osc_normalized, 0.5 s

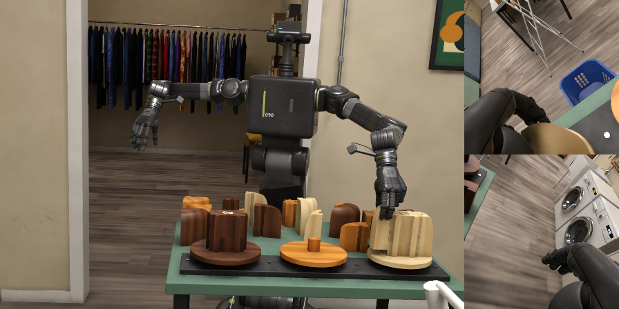R 425 -419 262, 0 0 -100, 100 1 0, 96, tips 15 -12 123, 21 106 124, 4 106 125, -13 107 122, -28 104 102. L 643 445 181, -2 -1 -100, -95 -32 2, 38, tips 16 -18 124, 24 -71 125, 7 -71 125, -10 -43 56, -22 -42 51. Base. Camera 2156 433 623, -94 -28 -20, -30 95 5

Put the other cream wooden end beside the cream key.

[0.000, 0.000, 0.000, 0.000, 0.000, 0.000, -1.00, 0.000, 0.000, 0.000, 0.000, 0.000, 0.000, 0.000, 0.000, 0.000, 0.000, 0.000, 0.000, 0.000, 0.000, 0.000, 0.000, 0.001, -0.072, 0.000, 0.000, 0.000, 0.07, -0.017, 0.236, 0.069, 0.011, -0.123, 0.032, 0.006, -0.124, 0.041, 0.000, 0.000, 0.000, 0.000, 0.000, 0.000, 0.000, 0.000, 0.000]
